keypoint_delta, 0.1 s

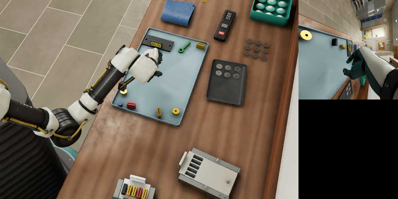R 30 1101 844, 51 84 21, -37 0 93, 10, tips 15 29 124, 15 64 125, 6 43 74, -10 40 66, -22 39 59. Base. Camera 1192, 0 84 54, 100 0 0

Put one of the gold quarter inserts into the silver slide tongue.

R475511542512489520501488525t500498501i500503500m500500500r500500501l500500500
